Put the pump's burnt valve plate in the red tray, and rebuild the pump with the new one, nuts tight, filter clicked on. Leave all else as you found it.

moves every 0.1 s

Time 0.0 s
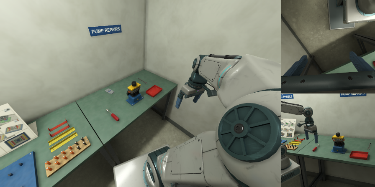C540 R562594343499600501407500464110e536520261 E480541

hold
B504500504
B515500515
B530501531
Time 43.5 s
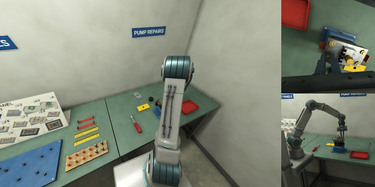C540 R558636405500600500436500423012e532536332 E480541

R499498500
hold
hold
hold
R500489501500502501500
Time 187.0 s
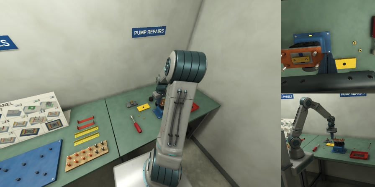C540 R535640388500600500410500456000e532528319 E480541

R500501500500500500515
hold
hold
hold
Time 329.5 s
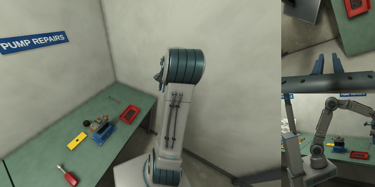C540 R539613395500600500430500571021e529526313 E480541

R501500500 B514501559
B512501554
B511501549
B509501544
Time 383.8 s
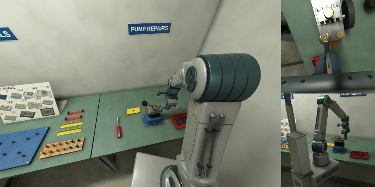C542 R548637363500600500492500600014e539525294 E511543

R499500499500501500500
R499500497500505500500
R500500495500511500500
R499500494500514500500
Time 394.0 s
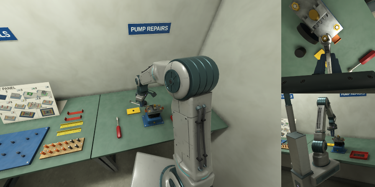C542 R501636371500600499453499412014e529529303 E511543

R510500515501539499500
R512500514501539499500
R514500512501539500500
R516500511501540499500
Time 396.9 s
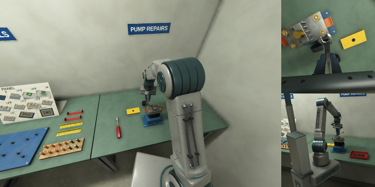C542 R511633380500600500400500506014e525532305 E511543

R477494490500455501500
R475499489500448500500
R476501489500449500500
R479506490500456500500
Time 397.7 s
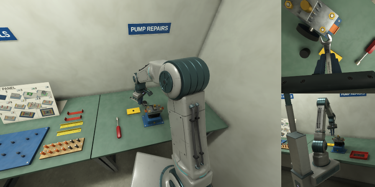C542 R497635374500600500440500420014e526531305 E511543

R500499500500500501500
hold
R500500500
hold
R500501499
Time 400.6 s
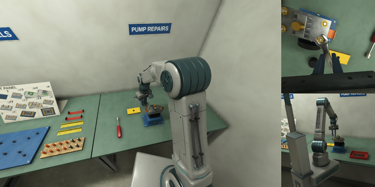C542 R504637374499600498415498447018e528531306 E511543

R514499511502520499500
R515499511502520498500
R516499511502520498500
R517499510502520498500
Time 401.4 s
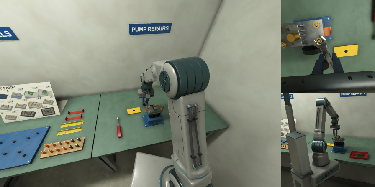C542 R507636376498600499401498484020e528531306 E511543

R521499507501520497500e495501499
R522499507501521497500
R523499506502521497500
R524499505502521496500
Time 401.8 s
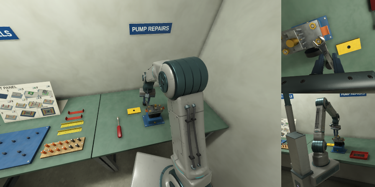C542 R510636377497600499400497503021e527531305 E511543

R525499504501521496500
R525500503501521496500
R526500502501521496500
R527499501501522496500
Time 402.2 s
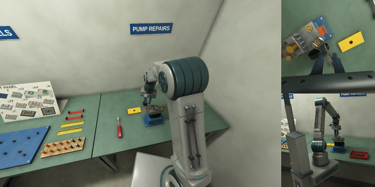C542 R513636377497600500403497522023e528531304 E511543

R528499500500522497500
R529499499500522497500
R530500499500522496500
R530500497500522496500
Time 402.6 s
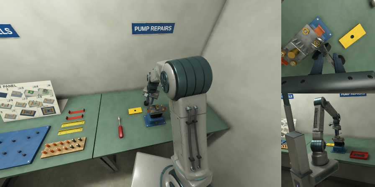C542 R518636376497600501409497541025e533530302 E511543

R530500496499522496500
R531500494499523497500
R531500493499523497500
R508499497500500501500 B500500500
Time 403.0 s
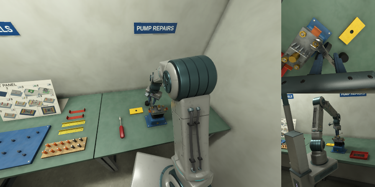C542 R524636375497600502416496555028e539528299 E511543

hold
R508500497
hold
R507501496498506496500
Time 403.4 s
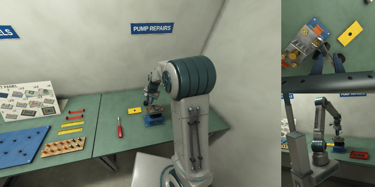C542 R515636377492600503412492546025e529529301 E511543

R507501496
R508501496
R512502496497497494500
R518503495495486491500
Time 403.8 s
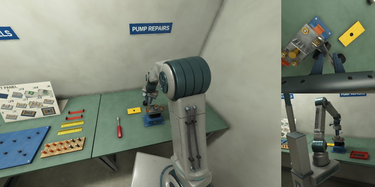C542 R514636377496600502409496541023e527530302 E511543

R516503495495477490500
R511503495496474493500
R506502494497474496500
R501502493497474498500
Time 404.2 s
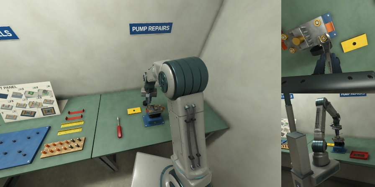C542 R513636378502600500400502503014e526531304 E511543

R499502496497481498500
R499502499
R500500503498497498500
R499498507
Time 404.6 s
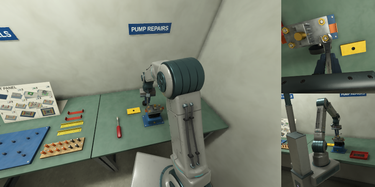C542 R511637378504600497400504492014e525532307 E511543

R499490509
R502479511
R515475513
R532479514
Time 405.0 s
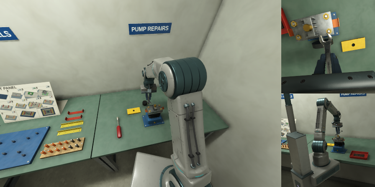C542 R515630382504600498401504490014e526532306 E511543

R547486519
R554494523
R556499523500499500500
R557500523
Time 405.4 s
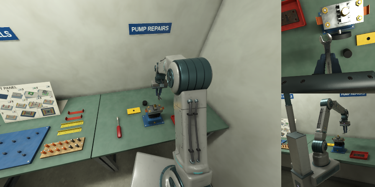C542 R536627391504600498401503489014e533534311 E511543

R557502523
R556505523
R555508522
R554510522500499500500
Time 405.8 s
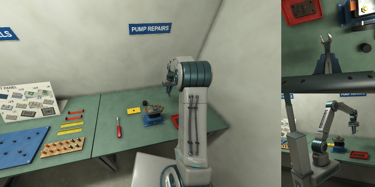C542 R558629401504600498401503489014e542539320 E511543

R554514522
R553518521e522526525
R551523520
R549527519
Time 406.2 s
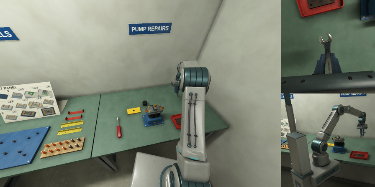C542 R579637410503600498401503488014e551550330 E511543

R545534517501499500500
R541540515
R533547512
R526552509
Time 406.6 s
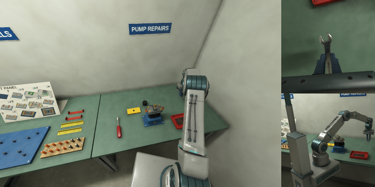C542 R595654416503600498401503487014e562564339 E511543

R518552506
R511547503500499500500
R505536501
R502526499
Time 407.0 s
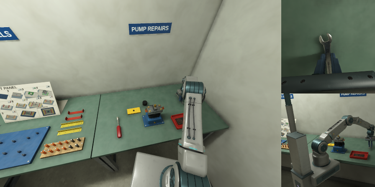C542 R599672417503600498401503487014e566577344 E511543

R500514500
hold
R500500500
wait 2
R500500500
R500501500
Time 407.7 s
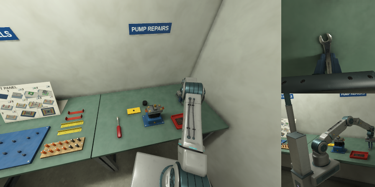C542 R599675417503600498401503487014e567579345 E511543

R500502500
hold
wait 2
R499501500
hold
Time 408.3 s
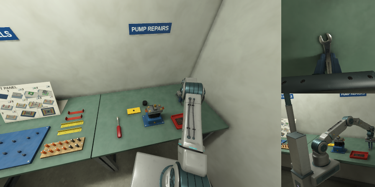C542 R599675417503600498401503487014e567579345 E511543

R500502499
R500502499
R500503499
R500503500
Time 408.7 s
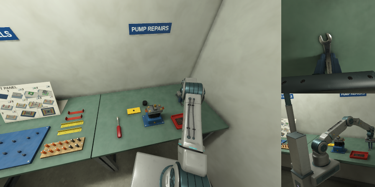C542 R599676417503600499401503487014e567579345 E511543

R500503500
R500500500
hold
hold
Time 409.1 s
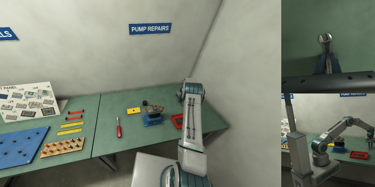C542 R599676417503600498401503487014e567579345 E511543

hold
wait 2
R500500500500500500512
hold
hold
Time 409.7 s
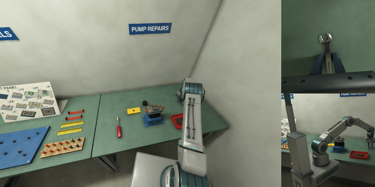C542 R599676417503600498401503487025e567579345 E511543

hold
R500497500
R499487500
R498473500
R493457499
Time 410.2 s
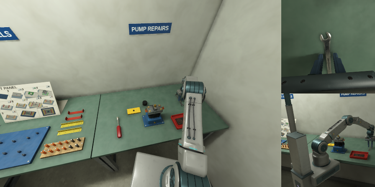C542 R598669417503600498401503487026e566576344 E511543

R485449498500500499540
R475447496500500499540
R466452493500500500540
R457460490500500501514
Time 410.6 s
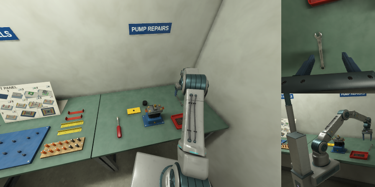C542 R587649415504600499401504487076e560562338 E511543

R451468488
R446476487499500500500
R444481486
R443487486
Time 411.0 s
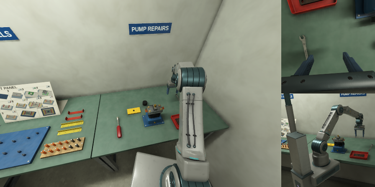C542 R566640409504600498401504487076e548550331 E511543

R442491485500500500500
R442495485
R441497485500502500500
R441500485500511500500
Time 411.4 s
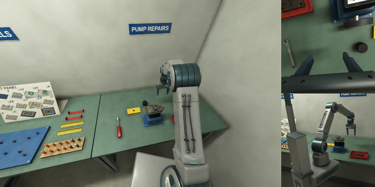C542 R542638402504600498401504489076e537544324 E511543

R441502485501521500500
R442504485501529500500
R442506485501534500500
R443510485501538499500e461502490
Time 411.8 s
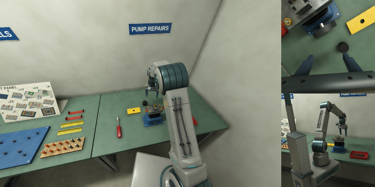C542 R518640396503600498405504530076e525542320 E511543

R443514485502540499500
R444520485502541499500
R448525486502541499500
R454533487502540499500
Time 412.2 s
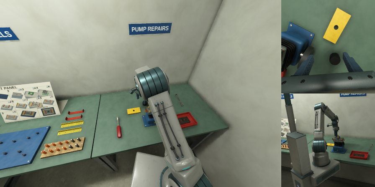C542 R497648390504600498436504577076e509545316 E511543

R460540488502538499500
R470547491502534500500
R481548494501529500500
R491542496501521500500
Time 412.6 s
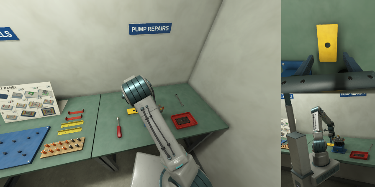C542 R486667386504600498476503597076e496555318 E511543

R497531498501513500500
R500516499
hold
hold
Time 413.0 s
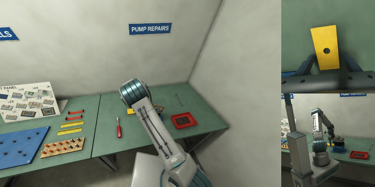C542 R485673386504600498484502599076e494559320 E511543

hold
R499500500
R494501498501498502500
R489502496501496503500
R491506497501497503500
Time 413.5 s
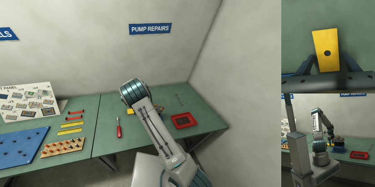C542 R483673385502600499481501598076e494558320 E511543

R496510498
hold
hold
R501500500
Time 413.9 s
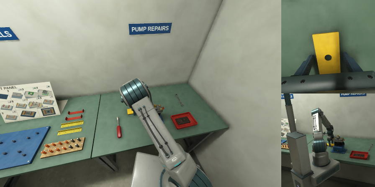C542 R482676385500600499480501598076e494559321 E511543

hold
hold
hold
R500499500500499500478
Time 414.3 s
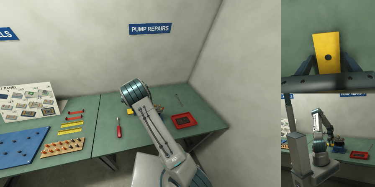C542 R482676385500600499480501598076e494560321 E511543

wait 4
R500500500500500500495
hold
hold
R500488500
R500474499
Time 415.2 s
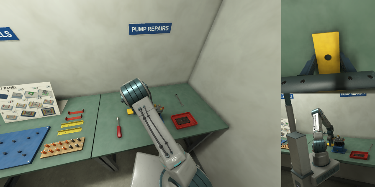C542 R482675385500600499479501598058e494559320 E511543

R501458499
R504449498
R507443497
R511443495500501500500
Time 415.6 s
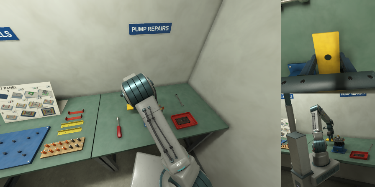C542 R483656384500600500479500598058e498548313 E511543

R515444492
R520446490
R527450486
R533455483
